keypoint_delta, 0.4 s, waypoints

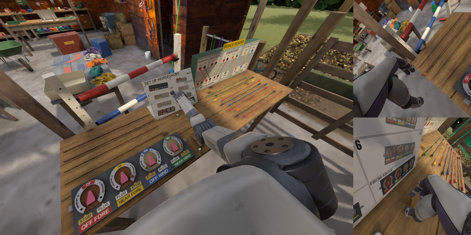R 90 678 692, 0 100 0, 70 0 71, 15, tips 15 25 124, 15 67 125, 7 45 64, -10 41 58, -22 41 52. L -599 377 99, 0 100 0, 23 0 -97, 67, tips 15 -6 124, 24 -87 126, 6 -88 125, -10 -41 66, -22 -39 60. Base. Camera 1573, 0 75 67, 100 0 0

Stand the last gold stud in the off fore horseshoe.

R484500439509500513493500487t500507499i501492498m500500500r500500501l500500500 L500500500t500500500i500500500m500500500r500500500l501500499
